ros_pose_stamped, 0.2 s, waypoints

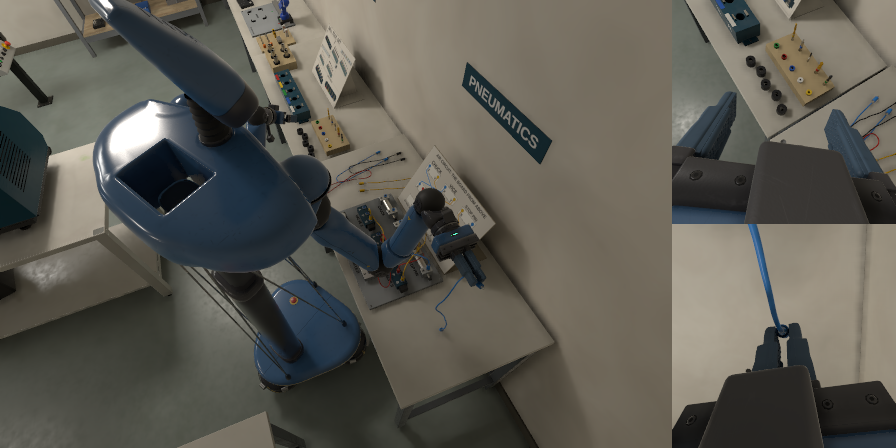R 175 -637 1355, -50 -86 -9, 86 -51 0, 12. L 504 371 1137, 72 26 -64, 34 -94 0, 94. Base. Camera -265 -687 2134, 39 43 -82, 63 -77 -10
right_pose: {position: {x: 0.1754, y: -0.6370, z: 1.3546}, orientation: {x: 0.641, y: 0.365, z: -0.586, w: 0.336}}
right_gripper: {position: 0.0116}
left_pose: {position: {x: 0.5039, y: 0.3705, z: 1.1375}, orientation: {x: -0.892, y: -0.158, z: -0.417, w: 0.074}}
left_gripper: {position: 0.0940}
base: {forward: 0.0000, left: 0.0000, turn_left: 0.000}

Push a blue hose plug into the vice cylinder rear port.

right_pose: {position: {x: 0.1793, y: -0.6338, z: 1.3396}, orientation: {x: 0.641, y: 0.365, z: -0.586, w: 0.336}}
right_gripper: {position: 0.0000}
left_pose: {position: {x: 0.5042, y: 0.3709, z: 1.1377}, orientation: {x: -0.892, y: -0.158, z: -0.417, w: 0.074}}
base: {forward: 0.0001, left: -0.0002, turn_left: 0.000}
